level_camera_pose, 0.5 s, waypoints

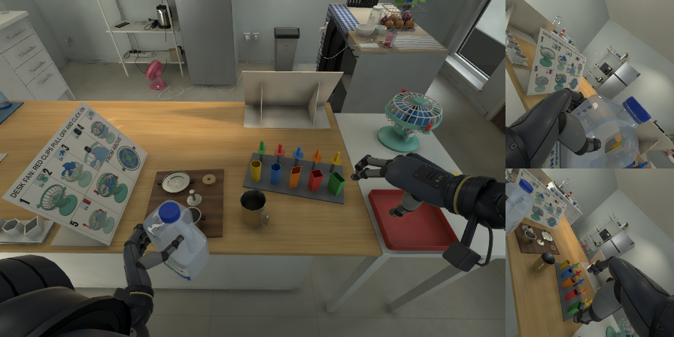R 248 399 296, -8 92 39, -63 -35 70, 85, tips 15 -2 125, 23 96 127, 6 99 125, -10 40 66, -22 39 60. L -201 524 280, 51 16 85, 85 3 -52, 61, tips 9 -8 124, 19 -84 125, 4 -84 125, -13 -85 121, -28 -85 109. Base. Head 22 48. Camera 1621, 0 74 67, 100 0 0
R562600324492592539437465570085t500500500i500500500m500500500r500500500l500500500 L450631320551516585585503448061t500500500i500500500m500500500r500500500l500500500 B500500500 E500500

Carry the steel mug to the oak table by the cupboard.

R563602324492592539437465570059t500513500i500489499m500487500 L480627315567510573572512432046t512451487i500526495m501516496r500506499l501501500
